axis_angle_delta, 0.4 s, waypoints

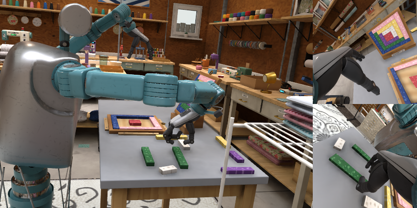R 453 -367 42, 1 2 -100, -93 37 0, 19, tips 17 23 106, 17 71 108, 6 44 74. L 510 114 312, 0 0 -100, -100 0 0, 96, tips 15 12 123, 21 -106 124, 4 -106 125. Base. Camera -106 -1160 411, 48 85 -23, 87 -48 8

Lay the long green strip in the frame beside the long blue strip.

right position: -0.7 -2.7 -1.1; rotation: -0.84 0.35 -0.41 1.2; thumb: 0.0 0.0 0.0; index: 0.0 0.0 0.0; middle: 0.0 0.0 0.0
left position: 0.0 0.0 0.0
base: 0.0 0.0 0.0
